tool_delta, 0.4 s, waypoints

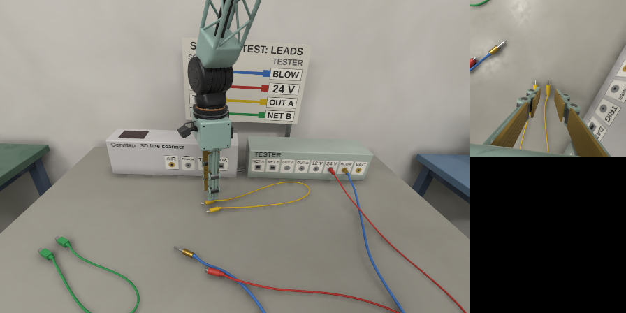R -51 445 591, 1 100 0, -33 0 94, 40. Camera 507, 3 49 87, 100 -5 0

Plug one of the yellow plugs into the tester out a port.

R499501517500501490487
